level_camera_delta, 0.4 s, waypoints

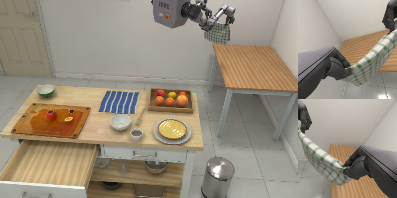R 832 946 2665, -16 98 14, 60 -1 80, 1, tips 14 41 124, 21 55 127, 5 58 123, -12 43 56, -28 40 51. L 677 948 2855, 9 98 -16, -91 1 -41, 2, tips 14 -41 124, 21 -56 127, 5 -60 124, -12 -43 56, -28 -40 51. Base. Camera 1452, 1 58 81, 100 -2 0

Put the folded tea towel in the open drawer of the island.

R501500500500500500499t503520491i499484494m500497498r500499501l500499501 L500500501500500500498t504479491i498517493m500507497r500501501l500501500 B453454535
